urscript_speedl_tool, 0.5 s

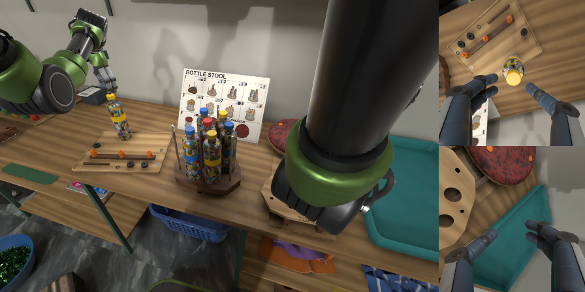R 429 386 476, 42 80 44, 55 -60 58, 45, tips 0 -32 146, 12 30 147, -12 30 147. L -451 337 772, 1 100 -1, -75 1 66, 45, tips 0 32 145, 12 -31 147, -12 -31 146. Base. Camera 604, 0 64 77, 100 0 0

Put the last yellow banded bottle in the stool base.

speedl(in_tool([0.000, 0.000, 0.000, 0.00, 0.00, 0.00]), a=5) # right
rq_move(163) # right
set_thumb([0.000, 0.000, 0.000]) # right
set_index([0.000, 0.000, 0.000]) # right
set_middle([0.000, 0.000, 0.000]) # right
speedl(in_tool([0.002, 0.003, 0.018, 0.00, 0.00, -0.01]), a=5) # left
rq_move(164) # left
set_thumb([0.000, 0.000, 0.000]) # left
set_index([0.000, 0.002, 0.000]) # left
set_middle([0.000, 0.000, 0.000]) # left
set_base([0.000, 0.000, 0.000])
